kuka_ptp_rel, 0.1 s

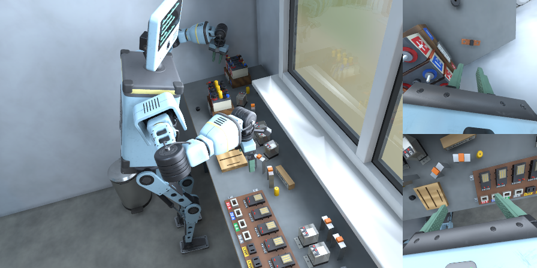R joints 29 104 -6 125 105 -85 32, 333 -436 204, 0 1 -100, 0 -100 -1, 110. L joints 109 66 -87 92 -96 108 77, 453 482 161, -19 21 -96, -76 59 28, 31. Torso joints 466. Base. Camera 96 -1275 1113, 7 76 -65, 96 -22 -15

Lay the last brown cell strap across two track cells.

R: PTP_REL {A1 0.10, A2 0.01, A3 -0.11, A4 0.00, A5 0.00, A6 0.01, A7 -0.02}
L: PTP_REL {A1 -1.38, A2 0.88, A3 0.18, A4 1.38, A5 -0.05, A6 -0.20, A7 11.33}
